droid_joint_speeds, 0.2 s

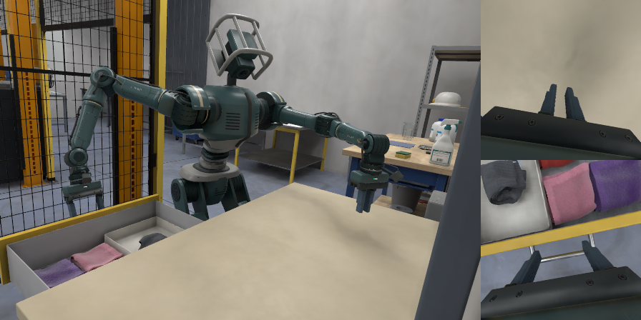R joints 67 140 -133 105 141 -27 -97, -4 -553 93, 34 7 -94, 21 -98 0, 80. L joints 86 4 -89 36 -93 88 -168, 623 89 224, -1 0 -100, -35 -94 0, 18. Torso joints 376. Base. Camera 1024 -820 568, -72 65 -24, 66 75 8

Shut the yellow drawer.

[-0.06, -0.04, 0.03, 0.07, 0.00, 0.08, 0.10, 0.28, 0.00, 0.00, 0.00, 0.00, 0.00, 0.00, 0.00, 0.84, 0.000, 0.000, 0.000, 0.00]
